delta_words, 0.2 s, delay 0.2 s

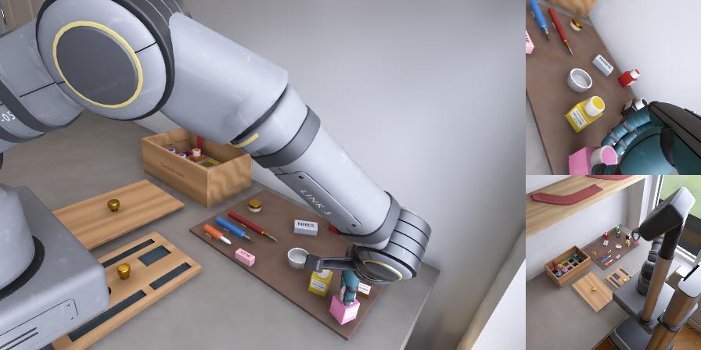R 174 401 384, 0 100 0, 26 0 97, 17, tips 13 24 104, 18 53 106, 3 53 106. Base. Camera 472, 4 46 89, 100 -9 0

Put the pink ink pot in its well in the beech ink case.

R left 31 up 70 away 39 ccw 1 close 15t501514496i499491498m500496498 B500500500
